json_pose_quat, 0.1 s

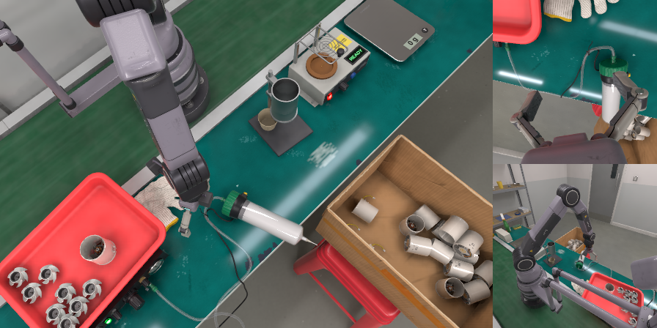R 349 -184 157, -1 -10 -99, -46 88 -9, 92. Camera 592 -225 909, -30 23 -93, 69 72 -5
{"arm": {"position": [0.349, -0.184, 0.157], "rotation": [0.018, 0.239, -0.970, 0.049], "gripper": 0.092}}

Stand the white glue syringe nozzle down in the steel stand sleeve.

{"arm": {"position": [0.363, -0.150, 0.146], "rotation": [-0.055, 0.209, -0.975, 0.056]}}
